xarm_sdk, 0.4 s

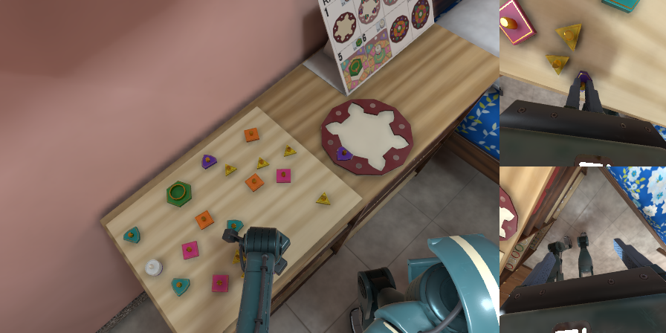R 371 -189 1053, 0 0 -100, 0 -100 0, 110. L 180 474 850, 1 0 -100, 72 -69 0, 11. Base. Camera 37 441 1668, 45 7 -89, -8 -99 -11
right.set_servo_cartesian([370.9, -189.4, 1052.6, -180.0, 0.0, 0.0])
right.set_gripper_position(850)
left.set_servo_cartesian([179.8, 474.2, 850.0, 179.8, -0.2, 46.2])
left.set_gripper_position(84)
base.move(0.0, 0.0, 0.0)

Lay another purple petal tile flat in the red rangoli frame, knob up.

left.set_servo_cartesian([188.8, 471.6, 877.1, 179.4, 0.2, 45.2])
left.set_gripper_position(61)
base.move(-0.1, 0.0, 0.0)
